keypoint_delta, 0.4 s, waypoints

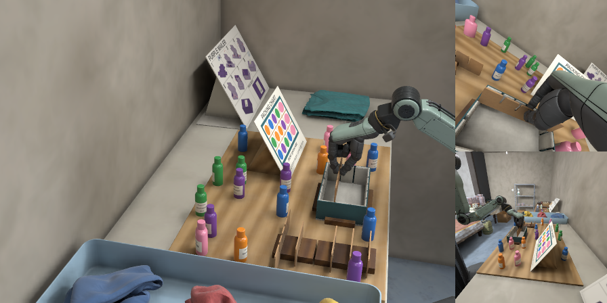R 314 792 1417, -10 99 4, -90 -10 41, 0, tips 20 48 148, 22 64 150, 8 54 76, -14 52 67. Base. Camera 908, 0 46 89, 100 0 0

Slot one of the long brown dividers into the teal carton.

R500504500t501511496i502489496m500500500r500499501 B500500500
